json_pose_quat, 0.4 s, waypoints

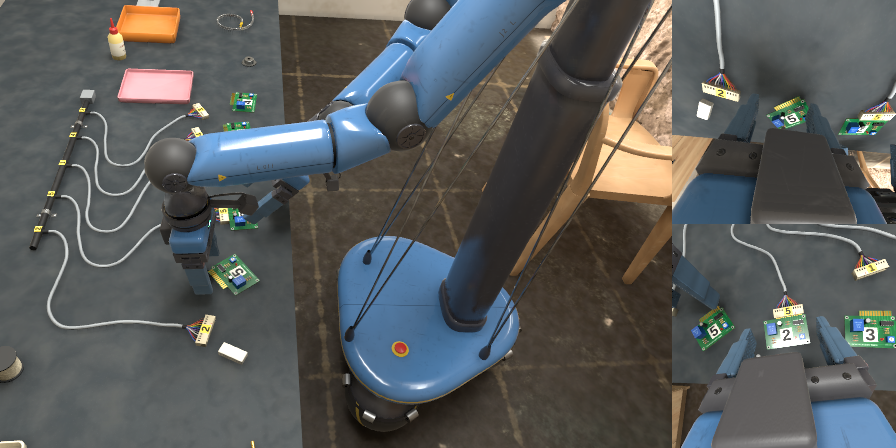R 485 156 49, 69 14 -71, 19 -98 0, 88. L 545 319 42, -12 1 -99, -3 -100 -1, 68. Camera 427 864 755, -11 -67 -73, -99 5 10
{"right": {"position": [0.485, 0.156, 0.049], "rotation": [0.037, -0.920, -0.088, -0.381], "gripper": 0.088}, "left": {"position": [0.545, 0.319, 0.042], "rotation": [0.004, -0.998, 0.015, 0.059], "gripper": 0.068}}

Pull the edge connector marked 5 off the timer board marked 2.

{"right": {"position": [0.485, 0.156, 0.048]}, "left": {"position": [0.542, 0.158, 0.042], "rotation": [-0.006, -0.994, -0.096, 0.060]}}
